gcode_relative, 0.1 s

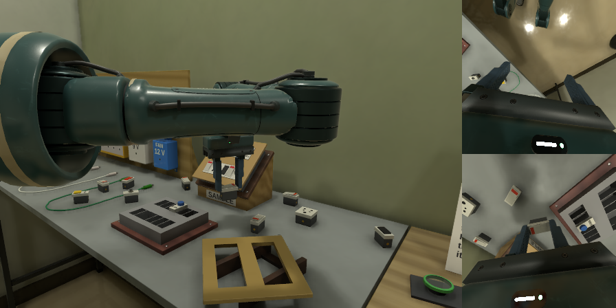R 371 -434 882, 1 -1 -100, -37 93 -1, 41. L 296 148 1028, 0 0 -100, 0 100 0, 110. Base. Camera -327 -431 1116, 97 -1 -22, -1 -100 0

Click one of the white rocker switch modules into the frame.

T1 G91 G1 X-2.8 Y21.2 Z-1.5 A0.0 B-0.1 C6.2 S31.5
